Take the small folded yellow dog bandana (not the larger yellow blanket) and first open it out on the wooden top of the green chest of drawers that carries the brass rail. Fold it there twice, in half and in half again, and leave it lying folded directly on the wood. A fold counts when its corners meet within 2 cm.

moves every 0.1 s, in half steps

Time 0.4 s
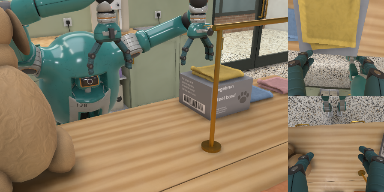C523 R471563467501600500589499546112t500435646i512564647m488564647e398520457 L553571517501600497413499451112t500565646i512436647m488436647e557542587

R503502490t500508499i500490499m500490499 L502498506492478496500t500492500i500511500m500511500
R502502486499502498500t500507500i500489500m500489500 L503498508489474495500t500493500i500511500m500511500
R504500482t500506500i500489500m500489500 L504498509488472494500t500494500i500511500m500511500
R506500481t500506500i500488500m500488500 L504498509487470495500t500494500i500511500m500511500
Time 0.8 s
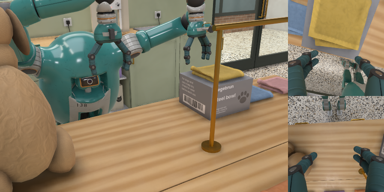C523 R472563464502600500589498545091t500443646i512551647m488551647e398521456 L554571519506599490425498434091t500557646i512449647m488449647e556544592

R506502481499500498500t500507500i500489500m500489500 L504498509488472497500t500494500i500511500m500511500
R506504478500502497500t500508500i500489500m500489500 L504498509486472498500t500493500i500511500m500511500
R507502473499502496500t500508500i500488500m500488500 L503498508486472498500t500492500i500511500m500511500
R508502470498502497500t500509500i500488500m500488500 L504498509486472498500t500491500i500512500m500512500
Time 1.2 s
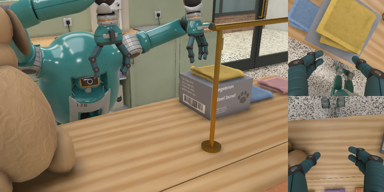C523 R474564458504600499590497544068t500452646i512538647m488538647e398522455 L555570520511598481441491420070t500549646i512461647m488461647e556547597

R510502469499502498500t500509500i500488500m500488500 L504498509486472498500t500491500i500512500m500512500
R510504469499502498500t500509500i500488500m500488500 L504498509484472499500t500491500i500512500m500512500
R510504469499502496500t500510500i500494500m500494500e502502499 L504498509486472500500t500491500i500513500m500513500
R508504470t500512500i500495500m500495500 L504498509486472500500t500489500i500511500m500511500e488504528
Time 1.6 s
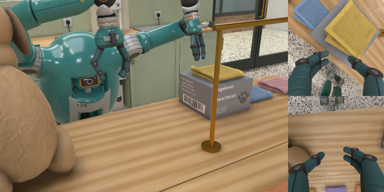C523 R476564451506600499590495542046t500463646i512526647m488526647e399524454 L556569522517595473460481410045t500538646i512476647m488476647e554551602

R508502470499502498500t500512500 L503498508483474500500t500488500i500506500m500506500
R510502469498502497500t500503499i500496499m500496499 L504500509484474502500t500487499i500504499m500504499
R510502469498502497500t500510497i500490497m500490497 L503498508484474502500t500493499
R510502469499502496500t500503499i500498499m500498499 L503500508482474503500t500493498i500507498m500507498
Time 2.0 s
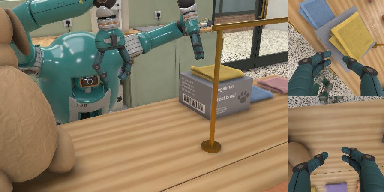C523 R478565444508600498591494541029t500474644i512520645m488520645e401525454 L557569524522591465478469407027t500525645i512481646m488481646e552552609

R510504469t500510498i500495499m500495499 L505500507482474503500t500496500i500501500m500501500
R510504469499502498500t500500501i500505501m500505501 L505500507482474503500t500496501i500499501m500499501
R510502469498502497500 L505500507482474506500t500499500i500499500m500499500
R508502470498502497500i500505501m500505501 L505500507482476506500t500492497i500505498m500505498
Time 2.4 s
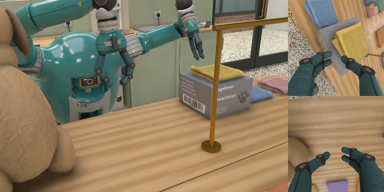C523 R480565437510599497591492540029t500476645i512523646m488523646e403527453 L558569525527586457498456410022t500521645i512482646m488482646e549555614

R507502473500502497500 L502500506481476504500t500499500i500499500m500499500
R507504473500502497500 L503500505482476506500t500500501e491520519
R507502475 L503500505482478506500
R506502478499502498500 L506502505480478507500
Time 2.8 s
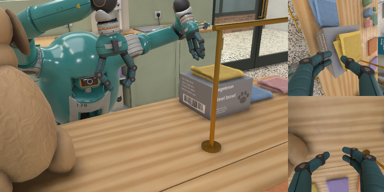C523 R481566431512599497592490539031t500475645i512524646m488524646e405529453 L559569526531581450516444419021t500520646i512482646m488482646e547559619

R506502481 L513502508480478507500
R504502485499500498500 L516504506480480507500
R503500488499500498500 L517508500480480507500
R503500490499502498500 L513508498481480508500
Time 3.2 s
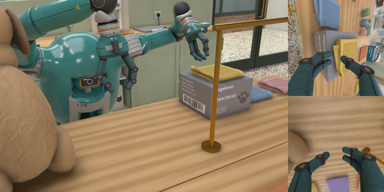C523 R482566428513599496592490538031t500475645i512524646m488524646e407530453 L562570527535576444530435430022t500520646i512481646m488481646e543563624

R503500493 L512506496483484507500
R501502494 L509504499489490505500
hold
hold
L499502498500500500500
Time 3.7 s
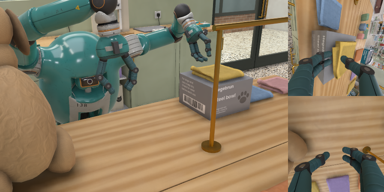C523 R482566427513599496592489538031t500475645i512524646m488524646e407531453 L564571526537572441538431439022t500520646i512481646m488481646e541564627

L503514493
L509524489
L511528487e502504499
L509528489e502506499
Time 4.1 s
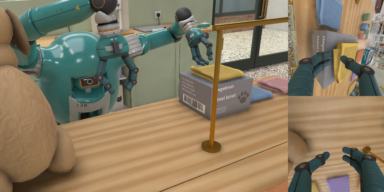C523 R482566427513599496592489538031t500475645i512524646m488524646e407531453 L565575524537572441538431439022t500520646i512481646m488481646e541564626

Re498494504 L504518492
hold
L500500500
hold
hold
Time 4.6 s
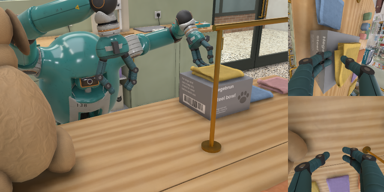C523 R482566427513599496592489538031t500475645i512524646m488524646e407530454 L566577523537572441538431439022t500520646i512481646m488482646e541564626

hold
Lm500499501
L500502500
L502504499
L504504495
L507502490m500498501
L508502487
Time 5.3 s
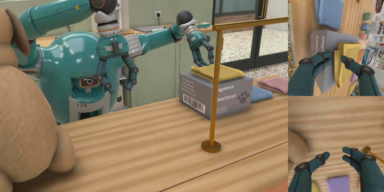C523 R482566427513599496592489538031t500475645i512524646m488524646e407530454 L567577522537572441538431439021t500520646i512482646m488482647e542564626

L508502487i500499501m500497501
L508502487m500497500
L510502486i500498501
L510504486m500497500
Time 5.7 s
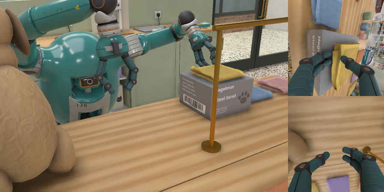C523 R482566427513599496592489538031t500475645i512524646m488524646e407530454 L568577519537572441538431439022t500520646i512481647m488481646e543562624

L509504489
hold
L504504495i500499500
hold
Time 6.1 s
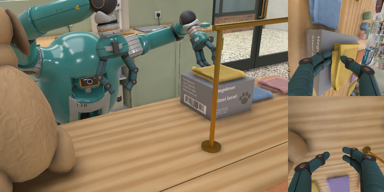C523 R482566427513599496592489538031t500475645i512524646m488524646e407530454 L569577518536572441538431438023t500520646i512481647m488480646e544561623

Lm500499501
Lt500495500i500504500m500503501
L503504498504500502500i500505500m500504500
L502502496508500504500t500495500i500506500m500505500
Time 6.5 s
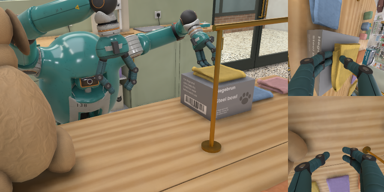C523 R482566427513599496592489538031t500475645i512524646m488524646e407530454 L569578518535574443539433437016t500516646i512484647m488483647e545560622

L502500496509500506500t500495500i500506500m500505500
L502500496508498504500t500495500i500506500m500505500
Lt500495500i500506500m500505500
L500498500501500502500t500494500i500506500m500506500
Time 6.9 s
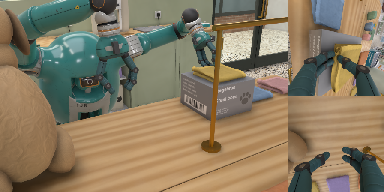C523 R482566427513599496592489538031t500475645i512524646m488524646e407530454 L570578517534578447541437434005t500511646i512490647m488488647e547558619

Lt500494500i500506500m500506500
L502498499t500494499i500507499m500506499
Lt500493499i500508499m500506499
L502498499t500497499i500508499m500507500
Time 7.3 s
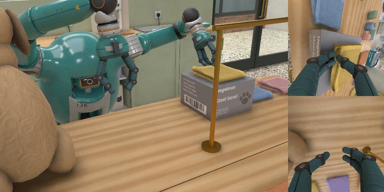C523 R482566427513599496592489538031t500475645i512524646m488524646e407530454 L570577517533578447541437434000t500509647i512493649m488492647e547558618

L500488497499500498500i500504498m500506499
L499474496498500497500m500507499
L500462493496500498500t500485493i500513494m500509495
L500456493495500496500t500476487i500520490m500516491
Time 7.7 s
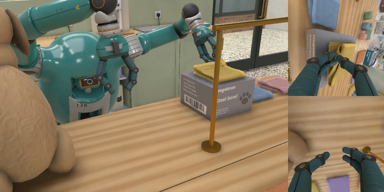C523 R482566427513599496592489538031t500475645i512524646m488524646e407530454 L570571516535576445540435436000t500508646i512493648m488498646e548557617

L500460493495500496500t500469481i500527486m500521487
L501468494m500516491
L500482497t500475484m500512493
Lt500479486
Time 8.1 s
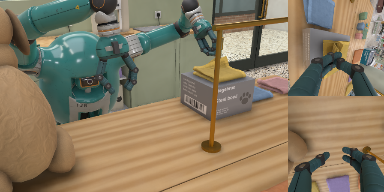C523 R482566427513599496592489538031t500475645i512524646m488524646e407530454 L570565515535575444540433437000t500497641i512508642m488504642e549555615

L500500500t500483488i500512492
hold
Li500511493
Lt500509504i500488504m500492504
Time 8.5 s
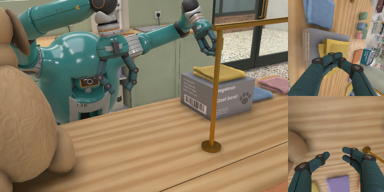C523 R482566427513599496592489538031t500475645i512524646m488524646e407530454 L570565515536575444540433437000t500496641i512508642m488504643e549555615

hold
hold
hold
Lm500494503
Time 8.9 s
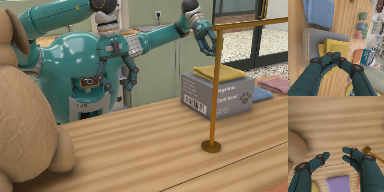C523 R482566427513599496592489538031t500475645i512524646m488524646e407530454 L570565515536575444540433437000t500497642i512504643m488501644e549555615

Li500491504
Lt500509503m500493503
Li500490504
hold
Lt500508503i500490504
hold
Lt500508502
hold
Lt500508502
hold
Lt500508502i500489505m500491504
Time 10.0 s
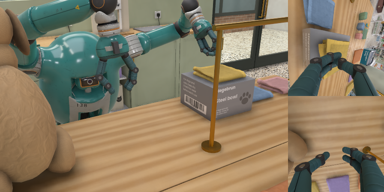C523 R482566427513599496592489538031t500475645i512524646m488524646e407530454 L570565515536575444540433437000t500499641i512506642m488502643e549555615

L502502499501500502500t500515503i500482506m500485505
L503504500505500504500t500527504i500470507m500477505
L503508500510500507500t500531504i500464507m500464506
L503508500513500508500t500531504i500467506m500468504
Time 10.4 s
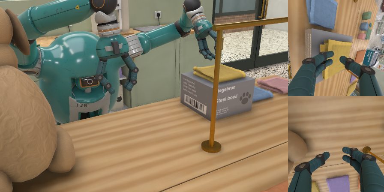C523 R482566427513599496592489538031t500475645i512524646m488524646e407530454 L570566515533579448542438433027t500523644i512480648m488478648e550554613

L504508499512500506500t500517501i500481501
L506508501510498507500t500507500m500494499
L504510502513498508500t500502501i500496499m500499499
L504508502513500508500t500499501i500499499
